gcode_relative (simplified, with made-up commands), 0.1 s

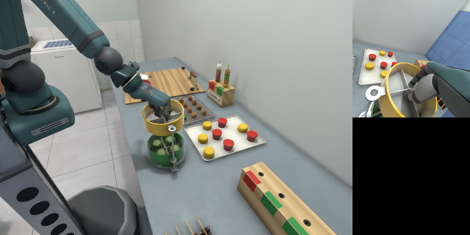R 343 -371 1026, 21 1 -98, 36 -93 7, 0, tips 16 37 124, 16 56 125, 7 45 63. Base. Camera 38 -767 1382, 55 60 -58, 73 -69 -2

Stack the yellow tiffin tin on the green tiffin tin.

G91 G1 X-0.2 Y-0.7 Z-3.2 A0.0 B0.0 C0.0 S0.6
